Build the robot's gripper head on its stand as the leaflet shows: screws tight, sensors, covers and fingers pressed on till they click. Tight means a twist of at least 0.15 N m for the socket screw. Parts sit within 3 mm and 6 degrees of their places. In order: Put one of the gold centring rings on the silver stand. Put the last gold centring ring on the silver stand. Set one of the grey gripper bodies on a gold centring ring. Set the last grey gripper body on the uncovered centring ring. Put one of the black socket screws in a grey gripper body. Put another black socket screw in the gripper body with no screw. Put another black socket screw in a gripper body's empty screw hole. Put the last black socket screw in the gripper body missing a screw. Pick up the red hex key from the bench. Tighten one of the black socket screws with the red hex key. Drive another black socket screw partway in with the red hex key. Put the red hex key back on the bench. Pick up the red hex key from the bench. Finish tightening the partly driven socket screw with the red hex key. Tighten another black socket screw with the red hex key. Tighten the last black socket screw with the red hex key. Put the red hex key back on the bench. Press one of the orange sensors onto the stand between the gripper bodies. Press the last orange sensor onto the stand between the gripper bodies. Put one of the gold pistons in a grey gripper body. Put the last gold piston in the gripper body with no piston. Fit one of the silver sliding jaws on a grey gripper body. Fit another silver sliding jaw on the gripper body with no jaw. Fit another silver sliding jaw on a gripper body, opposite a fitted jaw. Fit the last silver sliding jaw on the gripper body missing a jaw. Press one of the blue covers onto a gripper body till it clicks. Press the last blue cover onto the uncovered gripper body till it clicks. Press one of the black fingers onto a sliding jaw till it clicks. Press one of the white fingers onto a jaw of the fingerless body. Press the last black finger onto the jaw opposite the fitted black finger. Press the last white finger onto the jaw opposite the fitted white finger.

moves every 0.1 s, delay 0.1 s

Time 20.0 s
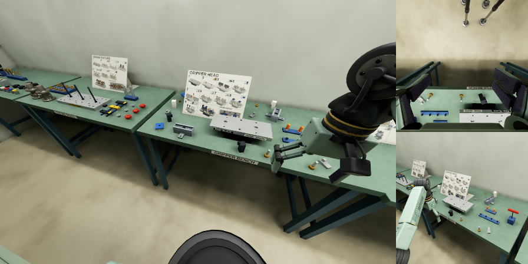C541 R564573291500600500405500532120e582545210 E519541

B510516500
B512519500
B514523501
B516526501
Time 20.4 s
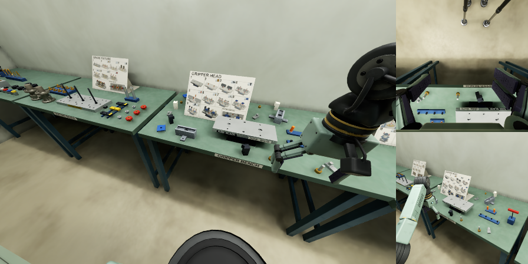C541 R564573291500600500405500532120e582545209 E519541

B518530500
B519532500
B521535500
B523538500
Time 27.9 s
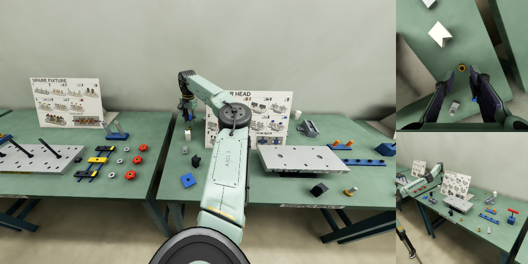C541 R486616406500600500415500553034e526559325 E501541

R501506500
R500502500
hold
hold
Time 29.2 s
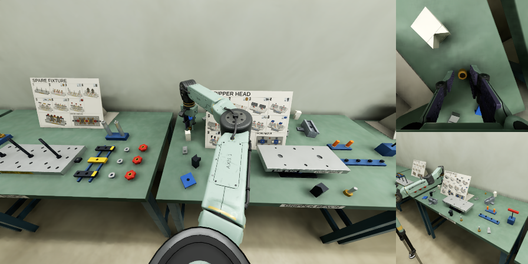C541 R486625406500600500415500553034e528564326 E501541

hold
hold
hold
hold
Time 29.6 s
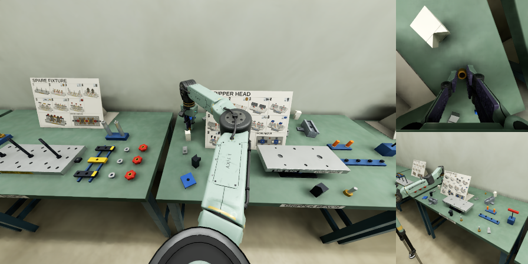C541 R486625406500600500415500553019e528564326 E501541

hold
hold
R500499500
R500496500
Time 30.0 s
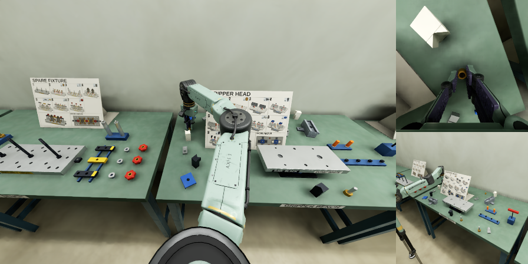C541 R486625406500600500415500553018e528564326 E501541

R500493500
R500489500
R500487500
R500488499
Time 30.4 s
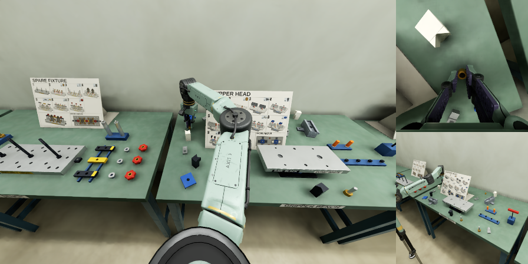C541 R486622406500600500415500553018e527562326 E501541

R500492499
R500496500
hold
hold
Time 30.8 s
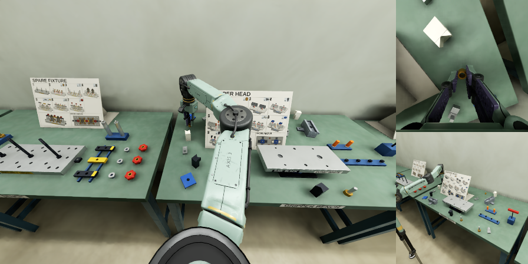C541 R486619406500600500415500553018e527561325 E501541

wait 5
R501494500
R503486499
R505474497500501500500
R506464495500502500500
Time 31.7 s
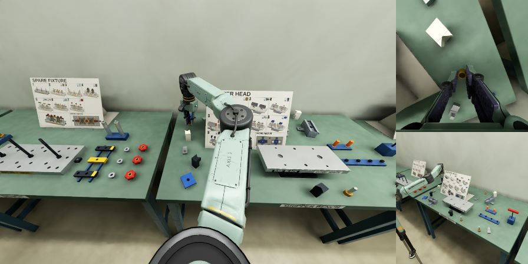C541 R487614406500600500415500553017e528558325 E501541

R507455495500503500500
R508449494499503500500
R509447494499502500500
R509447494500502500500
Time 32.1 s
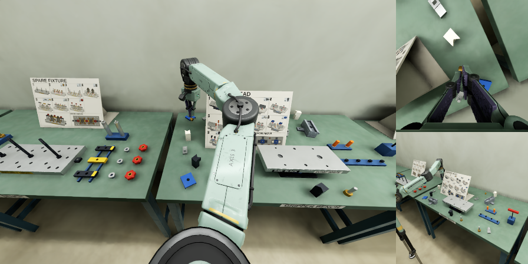C541 R490598404500600500417500556000e527551323 E501541

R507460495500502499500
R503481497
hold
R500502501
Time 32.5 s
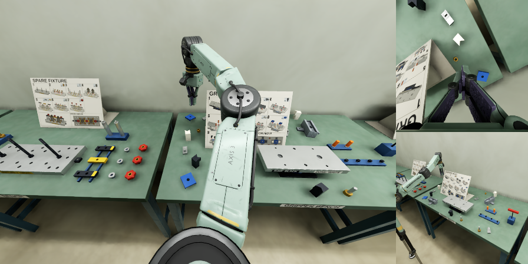C541 R493581402500600500419500558000e525543321 E501541

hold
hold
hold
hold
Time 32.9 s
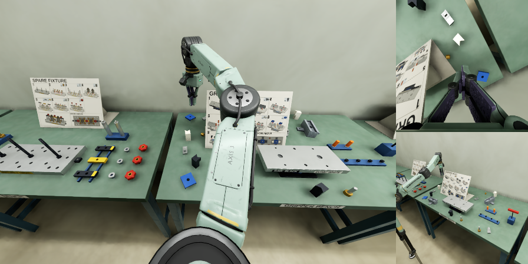C541 R493581402500600500419500558000e525544321 E501541

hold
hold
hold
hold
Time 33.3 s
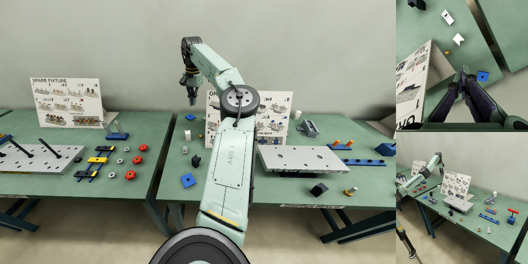C541 R493581402500600500419500558000e525544321 E501541

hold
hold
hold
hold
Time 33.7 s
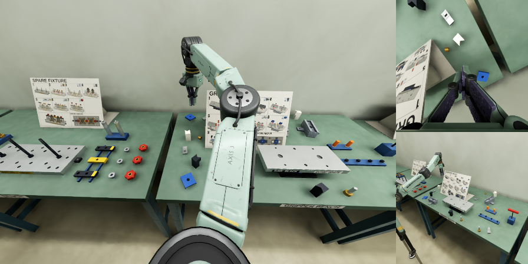C541 R493581402500600500419500558000e525544321 E501541

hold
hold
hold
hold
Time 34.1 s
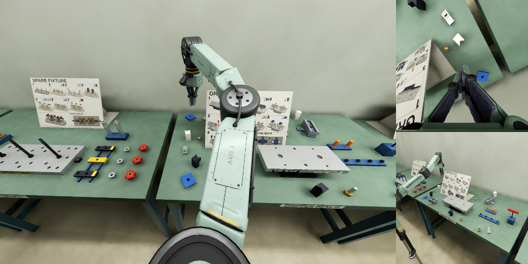C541 R493581402500600500419500558000e525544321 E501541

R499499498501504500533
R499499496501509499500
R498499495502513498500
R497501494502516498500
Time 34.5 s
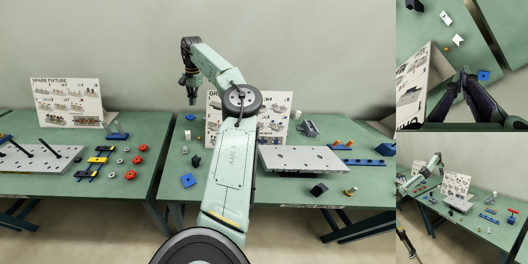C541 R493581401501600501422500563005e526543320 E501541

R498502493502518498500
R499503493502518498500
R498503494502517497500
R499504494502517497500
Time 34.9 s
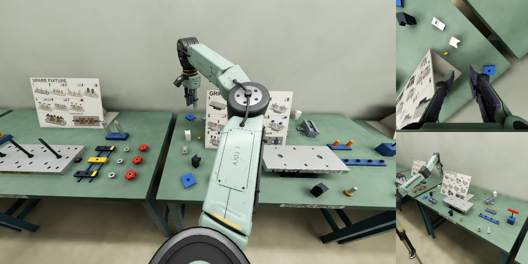C541 R491582398505600504443500582033e529540318 E501541

R499505494502518497500
R500505494501518497500
R499505494501518497500
R499507494501518497500
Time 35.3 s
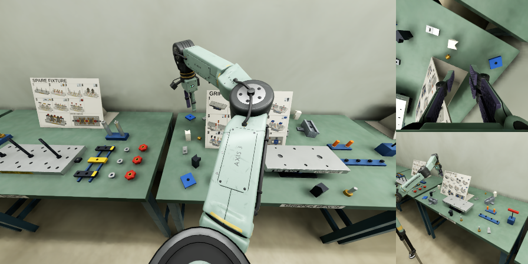C541 R491584396511599504464500593033e530539317 E501541

R500508494501518497500
R501508494500517497500
R501509494500518496500
R501510494500517496500
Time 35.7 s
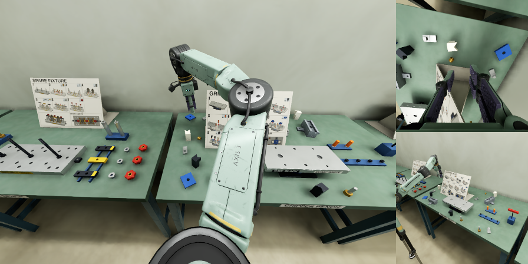C541 R491587393516599502490500600033e529538317 E501541

R501510494500517497500
R502511495499518497500
R502512495499518497500
R502514495499518497500
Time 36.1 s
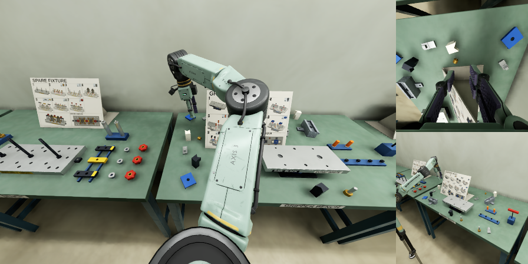C541 R492591391521598496517500599033e528539318 E501541

R502513495499517497500
R503515495499516497500
R505523494499512498500
R507531492499506499500
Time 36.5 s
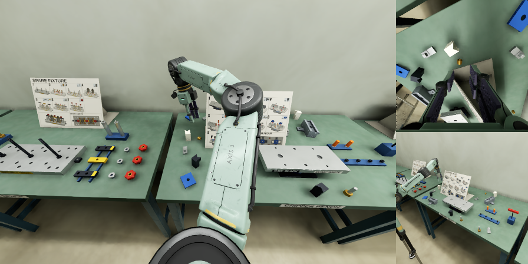C541 R493597389524597489542500591033e527541319 E501541

R509536492
R508537493
R506529495500500500500
R505520497
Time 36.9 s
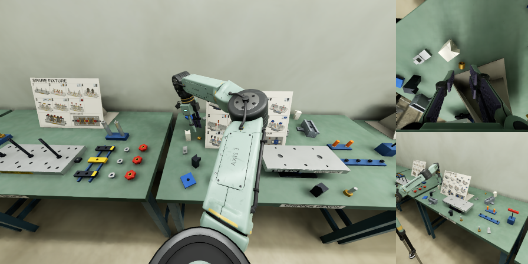C541 R496612386524596487547500589033e532546319 E501541

R503510499
hold
hold
hold
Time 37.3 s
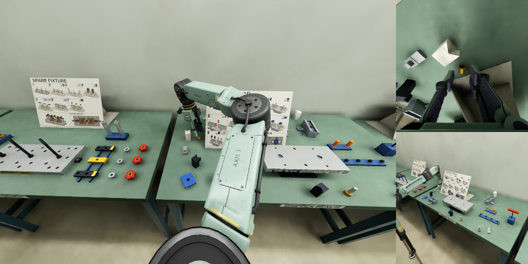C541 R497618385524596487546500589033e534548319 E501541

hold
R501505500501502501500
R503510499501504501500
R503511499e503502499
R502509499e502501499
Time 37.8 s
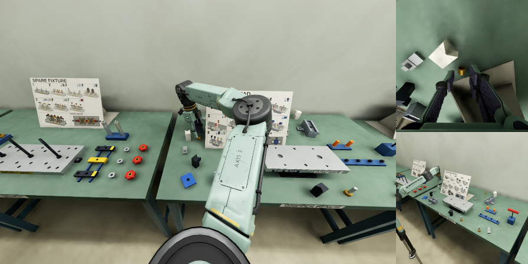C541 R498621385523596487550500587033e535549319 E501541

R502510498e503502499
R503512498
R503510499
R502507499
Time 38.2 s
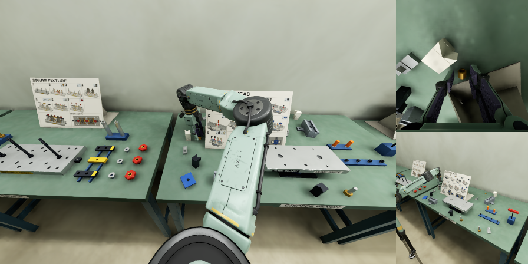C541 R499625384523596487550500587033e536550319 E501541

hold
R500501500
hold
R500500500500500500467
hold
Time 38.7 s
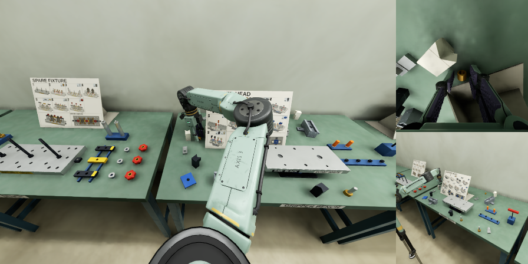C541 R499626384523596487550500587033e537551319 E501541

hold
hold
hold
hold
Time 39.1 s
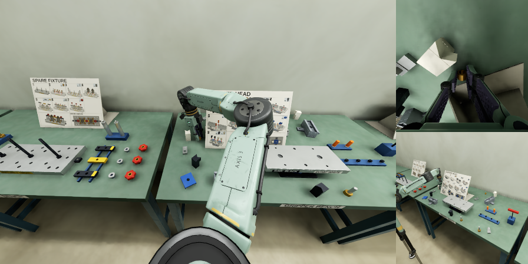C541 R499626384523596487550500587019e537551319 E501541

hold
hold
hold
hold
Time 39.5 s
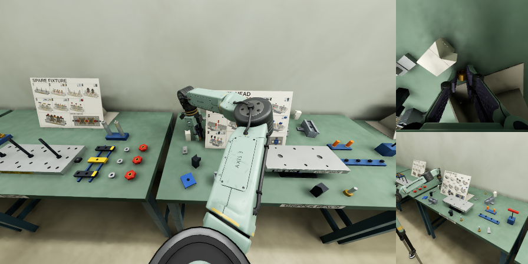C541 R499626384523596487550500587019e537551319 E501541

R499497501
R498490502
R496483502
R494476503
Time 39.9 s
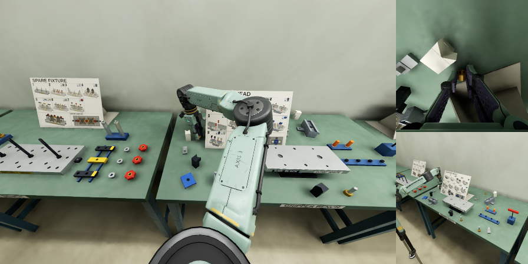C541 R499623384523596487550500587018e536550319 E501541

R493473503
R493472504
R494472504
R494473503
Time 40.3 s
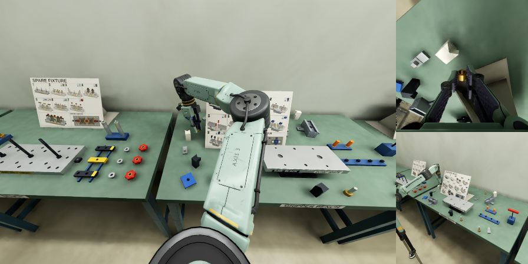C541 R496612386523596487550500587018e533546319 E501541

R494476503
R495482502
R497489502
R499495501
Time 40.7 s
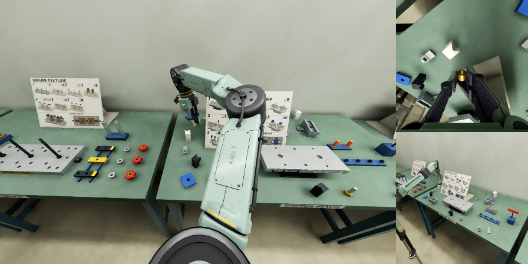C541 R494602387523596487550500587018e529542319 E501541

hold
hold
hold
R502490496502500503500
R503480491503500506500
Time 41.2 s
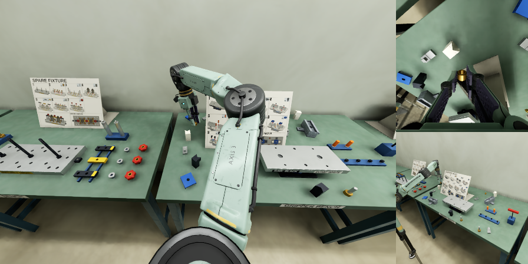C541 R494602387523596487550500587018e529542319 E501541

R506473485505500510500e533491480
R507473481507500513500e545501476
R509481479508500515500e551510473
R510490478508500516500e549513471
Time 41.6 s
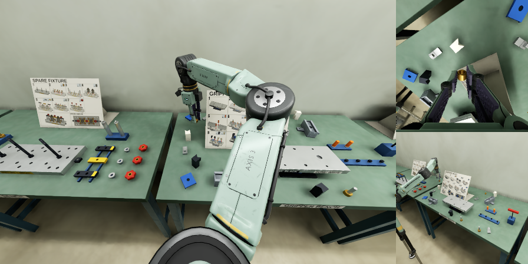C541 R496591380507600497549499587018e547540308 E501541

R509500479507500516500
R508507479507500515500
R508511478507500515500
R509514477508500516500
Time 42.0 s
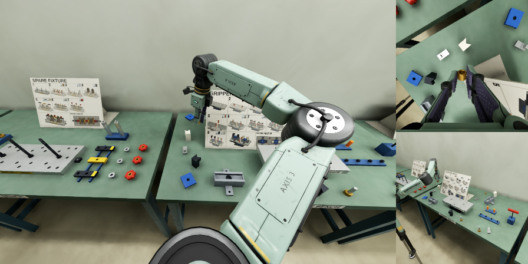C541 R499591372488599508549499587018e562545297 E501541

R509517478508500516500
R508522478508500516500
R508530479507500515500
R508536480507500514500
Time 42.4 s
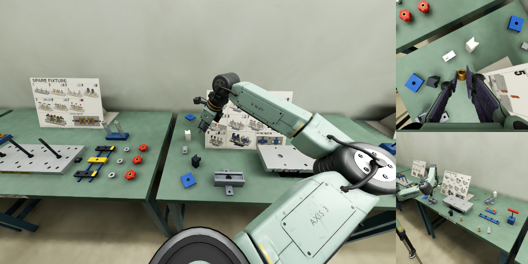C541 R503598362466592520549500587018e578559280 E501541

R507540482507500513500
R505541484506500511500
R503533489503500507500
R502523493502500504500
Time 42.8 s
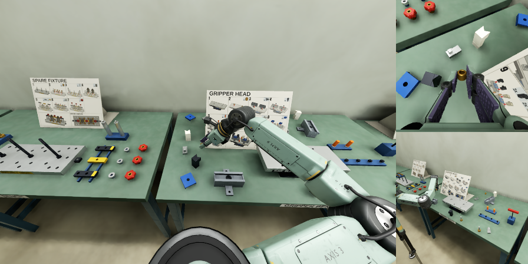C541 R506614355450581529550500587018e586581263 E501541

R502512497
R501504499
hold
hold
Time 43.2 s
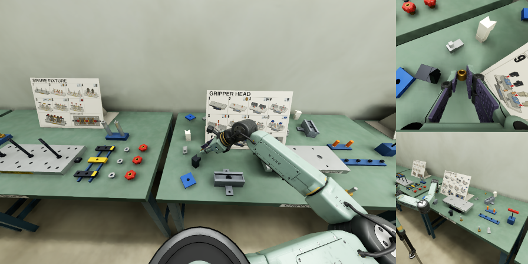C541 R506621353447579531550500587018e587587259 E501541

R500503500
R500506500
R500507500
R500507500
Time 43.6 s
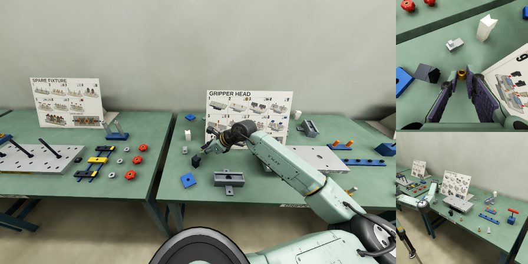C541 R506622353447579530550500587018e587588259 E501541

R500506500
R500504500500499500514
R500502500
R500501500
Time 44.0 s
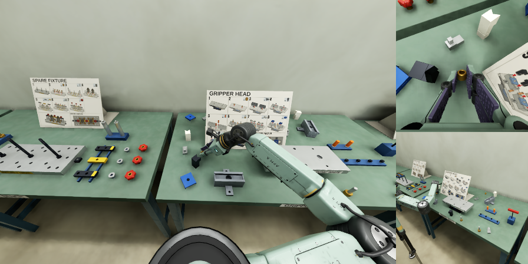C541 R506625353447579530549500587020e587589258 E501541

hold
hold
R502496499
R504492498
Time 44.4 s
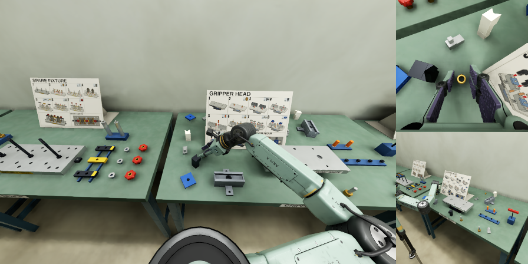C541 R506625353447579530549500587033e587589259 E501541

R506488497
R507485496
R507484496
R507484496
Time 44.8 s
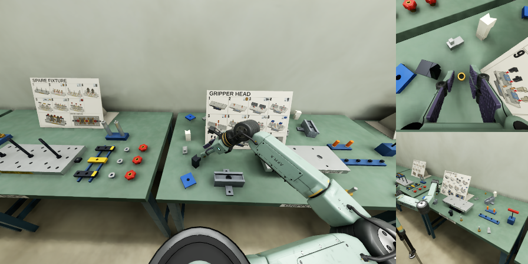C541 R509619351447579530549500587033e587586256 E501541

R506488497
R504492498
R502496499
hold
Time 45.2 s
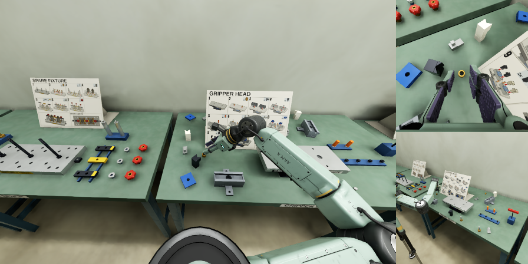C541 R511615350447579530549500587033e588584255 E501541

hold
R499501501498498497500
R497502501496495494500
R496504501495492490500
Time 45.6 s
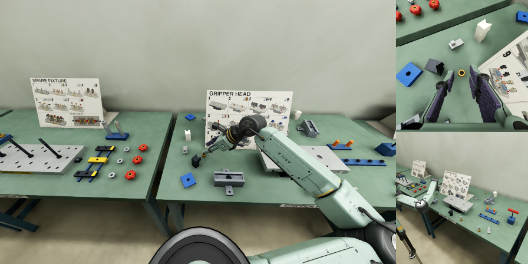C541 R511614350447580529548500588033e587583256 E501541

R496505502495490488500
R496504502495490487500
R496504502495490486500
R496504502496489486500
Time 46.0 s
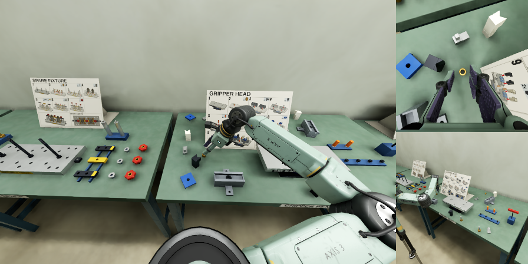C541 R509616351458590516536500593033e585575267 E501541

R496505502496489486500
R497505502497490486500
R496504502497489485500
R496504502498489485500
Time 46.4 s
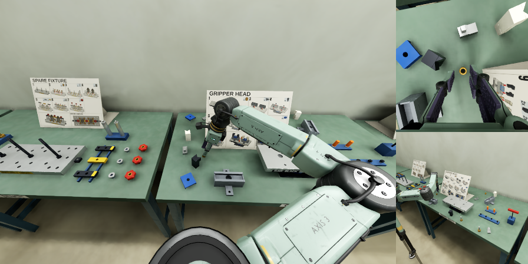C541 R508618352476597505520500598033e580565279 E501541

R497504502499490486500
R498503501499492489500
R498502501500495492500
R499501501500498496500
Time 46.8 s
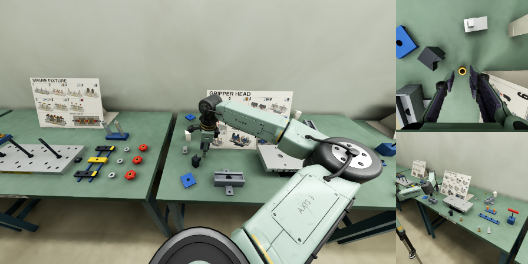C541 R507620352497600500505500600033e572557289 E501541

hold
R500500500
hold
hold
hold
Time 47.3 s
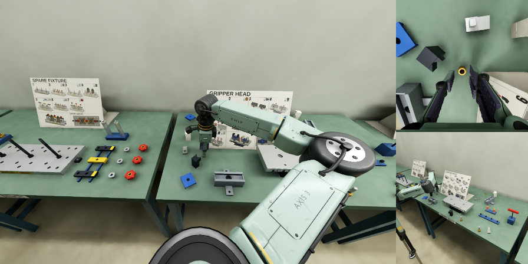C541 R506620353500600500504500600033e572557290 E501541

R500504500
R499509500
R499512500500499500500
R500511500
R500507500
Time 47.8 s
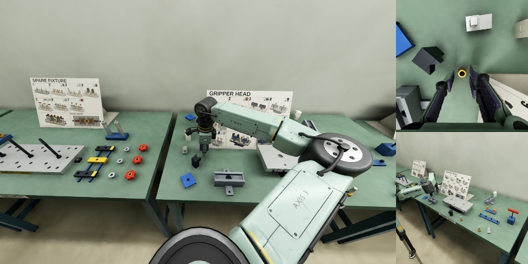C541 R506623353500600500503500600033e572558291 E501541

hold
hold
R500499500500500500467
hold
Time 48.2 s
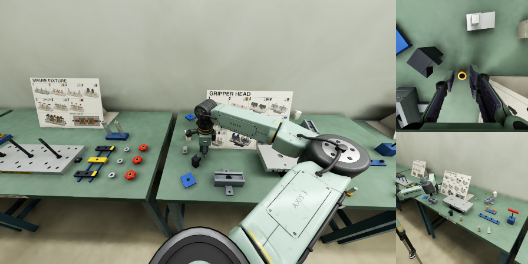C541 R506625353499600500503500600033e572559291 E501541

hold
hold
hold
hold
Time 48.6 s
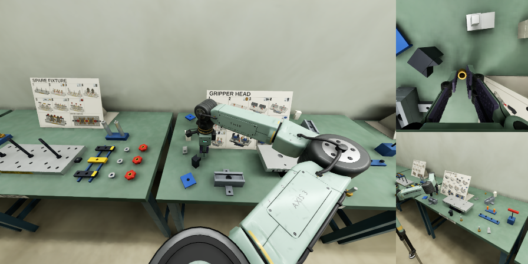C541 R506625353499600500503500600018e572559291 E501541

hold
hold
hold
R500497500
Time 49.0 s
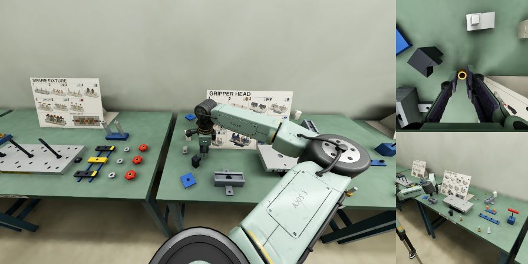C541 R506625353499600500503500600017e572559291 E501541

R500493500
R501489500
R500487500
R500488500
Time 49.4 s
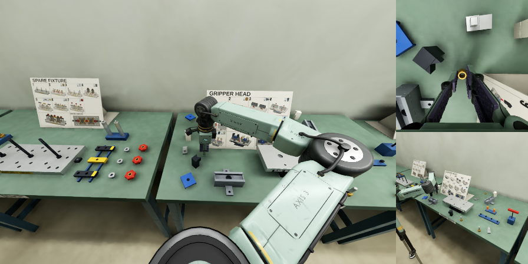C541 R506621353499600500503500600017e572557290 E501541

R500492500
R500496500
hold
hold
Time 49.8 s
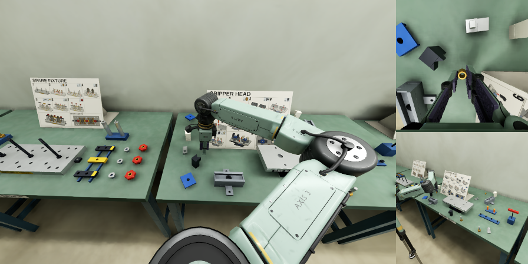C541 R506619353499600500503500600017e572556290 E501541

hold
R506499499
R513497497
R523493495
R532491494
